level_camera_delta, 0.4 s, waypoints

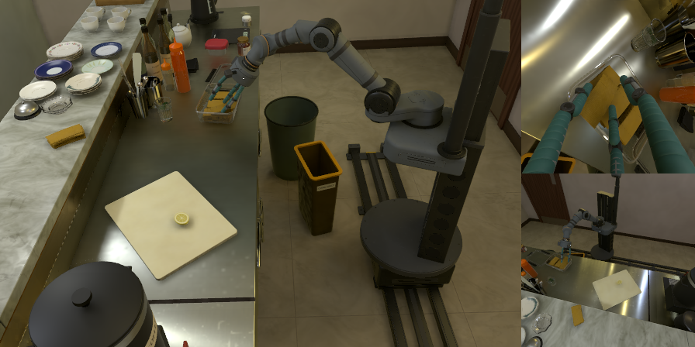R -210 955 1526, -62 78 2, -78 -62 2, 64. Base. Camera 1807, -4 66 75, 100 5 0

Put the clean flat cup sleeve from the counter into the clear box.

R502501500500500500494 B500500500
